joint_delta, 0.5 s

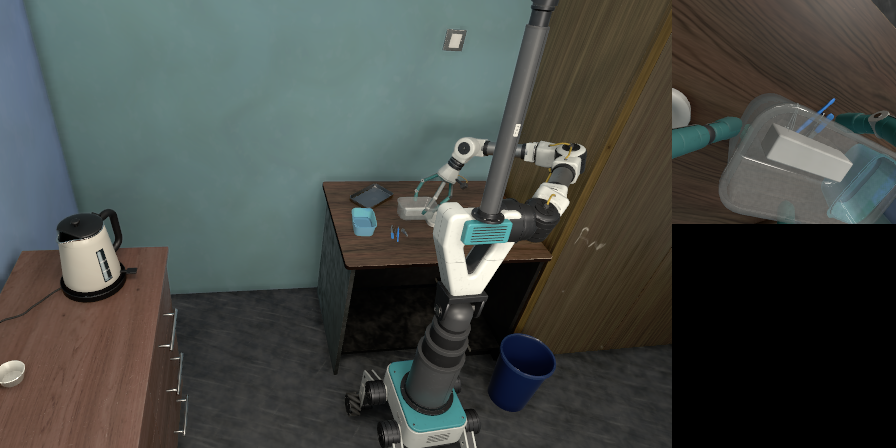R joints 111 50 -115 99 -66 60 129, 550 -105 131, 0 37 -93, -1 93 37, 87, tips 0 -45 200, 45 27 200, -44 28 200. Torso joints 247. Base. Camera -929 707 1213, 77 -23 -60, -21 -97 10

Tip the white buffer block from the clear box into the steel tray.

R498512501502503500489485t500520497i479487498m520487498 B553605529
